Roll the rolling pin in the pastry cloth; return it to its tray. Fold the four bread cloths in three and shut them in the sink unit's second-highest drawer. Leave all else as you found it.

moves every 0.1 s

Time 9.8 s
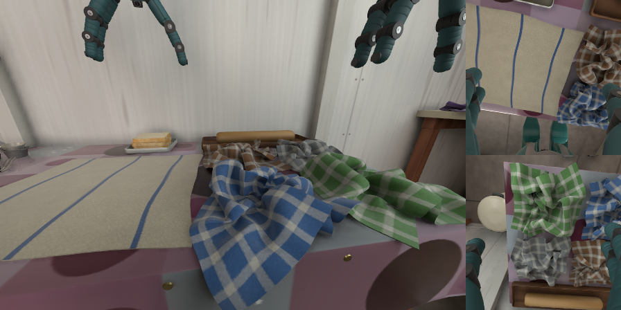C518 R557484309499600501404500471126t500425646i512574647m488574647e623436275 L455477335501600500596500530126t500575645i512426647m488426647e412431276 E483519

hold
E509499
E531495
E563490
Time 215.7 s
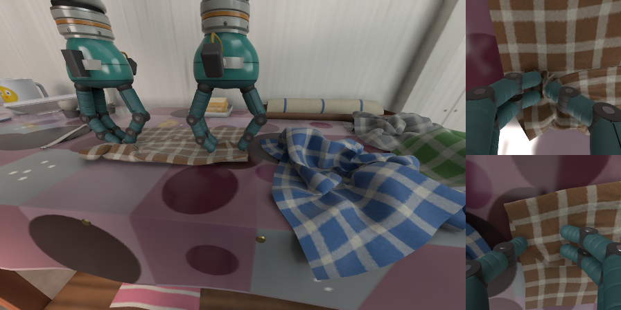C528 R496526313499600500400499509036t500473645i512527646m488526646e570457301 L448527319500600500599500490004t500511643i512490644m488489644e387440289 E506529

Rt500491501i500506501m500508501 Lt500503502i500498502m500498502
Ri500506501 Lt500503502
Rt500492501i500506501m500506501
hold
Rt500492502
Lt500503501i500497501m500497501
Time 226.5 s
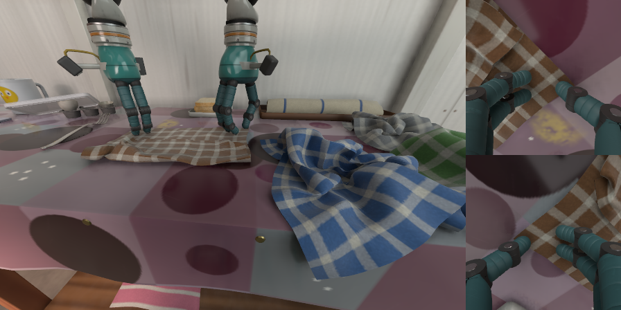C528 R502525338499600500426500433027t500477646i512521647m488522647e568461302 L445527336500600500433500574026t500522645i512479646m488479646e392439293 E506529

Rm500500499 Li500498501
Lt500501500
hold
R499503499t500505500i500495500m500496500 L500504500t500496500i500504500m500504500
Rm500497501 L501504498
R498504498t500505500i500495500m500497501 L502503497t500495500
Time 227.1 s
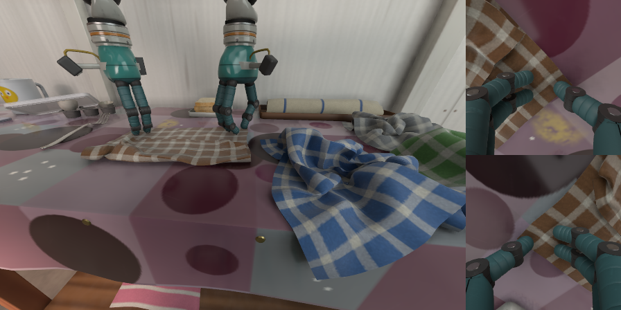C528 R502525337499600500426500433021t500480645i512518646m488519646e567461302 L445527336500600500433500574022t500520645i512481646m488481646e392438293 E506529

R497503497t500505500i500495500m500496500 L501503497t500495500i500504500m500504500
R497503497t500505500i500496500m500495500 L502503498t500495500i500503501m500503501
R497503497t500504500i500496500m500496500 L502504497t500495500i500503501m500503501
R497503497t500504500i500496500m500496500 L502504497t500495500i500504500m500504500
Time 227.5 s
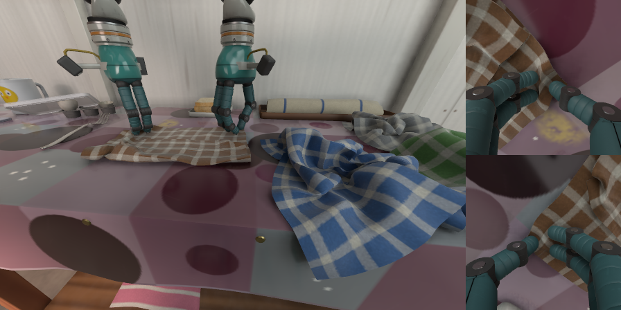C528 R500526336499600500426500433009t500486645i512512646m488513646e567461302 L446527335500600500433500574010t500514645i512487646m488487646e393438293 E506529

R497504498t500504500i500496500m500496500 L502503497t500496500i500504500m500504500
R498504498t500504501i500496501m500496501 L502503497t500496501i500504501m500504501
R499503499t500503501i500496501m500496501 L501504498t500496500
Rt500504500i500496500m500496500 Lt500495500i500504501m500504501
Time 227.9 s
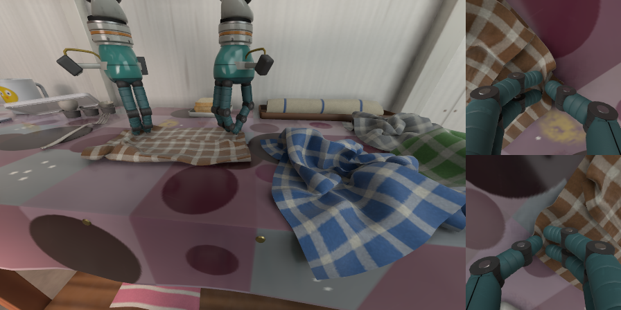C528 R500525336499600500426500433001t500491645i512508647m488509647e566461302 L447527334500600501433500574003t500511646i512491646m488491647e393438293 E506529

Rt500505500i500495500m500495500 Lt500494500i500505500m500505500
Rt500505500i500495500m500495500 L499504500t500495500i500505500m500505500
Rt500504500i500495500m500495500 Lt500494500i500505500m500505500
Rt500501500i500495500m500494500 Lt500498499i500506499m500506499
Rt500507497i500495497m500494497 Lt500492496i500506497m500506497
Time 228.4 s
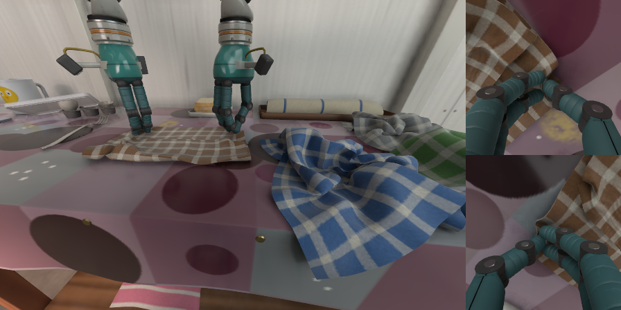C528 R499525336499600500426499433000t500494646i512504647m488506648e566461302 L447526334500600501433500574000t500508647i512494648m488494648e393438293 E506529

Rt500520489i500485492m500484492 L499505500t500479488i500516492m500516492
Rt500531480i500477486m500475485 Lt500468479i500524486m500524486
Rt500533476i500476485m500472483 Lt500465476i500527484m500527484
R501504500t500529479i500477486
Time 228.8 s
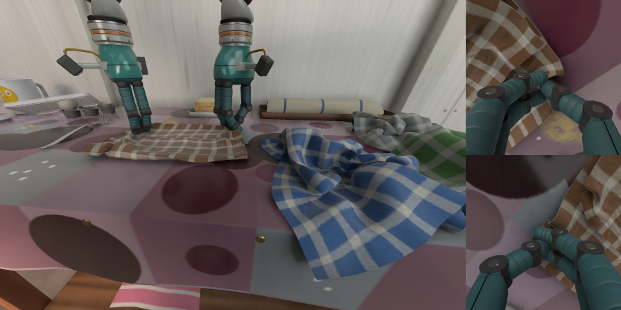C528 R500526336499600500426499433000t500503642i512496644m488499644e567462302 L447527334500600500433500574000t500505645i512497646m488498646e393438293 E506529

Rt500524482i500481488m500480488
Rt500520485m500483490
Ri500486491
Rt500518486i500485491m500484491
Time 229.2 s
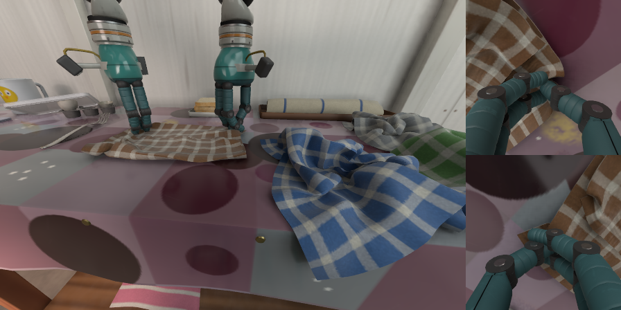C528 R500526335499600500426499433000t500510639i512492641m488494642e567462302 L447527334500600500433500574000t500505645i512497646m488498646e393438293 E506529

Rt500517487i500484490m500483490
Rt500516488
Rt500517488
hold
Rt500517487
R500500500501499499500 L499503499500502500500
R500498500501496499500 L499502499500504501500
